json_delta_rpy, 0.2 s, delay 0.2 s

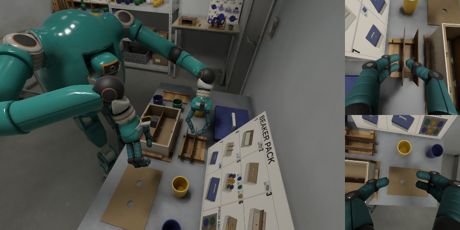R 560 -217 184, 37 9 -93, 47 -88 10, 53, tips 0 -36 133, 12 35 134, -12 35 134. L 609 47 92, 20 -54 -82, -94 -34 0, 13, tips 0 16 145, 12 -14 146, -12 -14 146. Base. Camera 792 -453 645, -39 63 -67, 83 55 3

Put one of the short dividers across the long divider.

{"left": {"position": {"x": -0.5, "y": -1.1, "z": -5.9}, "rotation": {"roll": 0.0, "pitch": 0.0, "yaw": -0.6}}}
